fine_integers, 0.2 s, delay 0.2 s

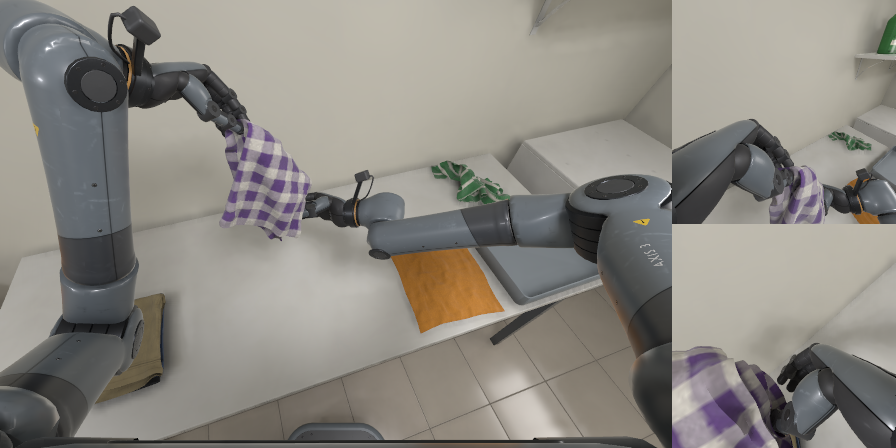R 560 108 1182, -30 95 0, 83 26 -49, 35, tips 17 21 123, 26 73 125, 6 73 124, -15 73 121. L 534 156 1421, 3 -57 -82, -100 -6 1, 0, tips 16 -42 122, 24 -57 125, 6 -58 124, -13 -53 121. Base. Head 0 52. Camera 126 0 1684, 62 0 -78, 0 -100 0
56021,10846,118163,-12429,-10072,-5889,3507,1677,2131,12327,2590,7290,12456,560,7286,12447,-1492,7310,12113,53450,15568,142108,19348,-18280,5954,0,1636,-4220,12186,2443,-5744,12460,560,-5821,12415,-1306,-5265,12141,0,0,0,-8,9019

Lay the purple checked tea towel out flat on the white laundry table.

55825,10853,118271,-12428,-10073,-5896,3000,1677,2481,12327,2588,6921,12456,560,6933,12447,-1442,6810,12113,53441,15553,142113,19346,-18279,5956,0,2049,-6450,11141,2350,-4210,11853,560,-4970,12032,-1314,-5252,12140,9,-1,-3,-27,9015
